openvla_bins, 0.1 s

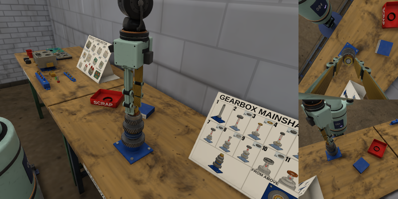R -59 18 673, -5 87 50, 39 -44 81, 49. Camera 578, 5 -87 -50

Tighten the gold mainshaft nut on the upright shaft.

128 128 128 129 116 121 72
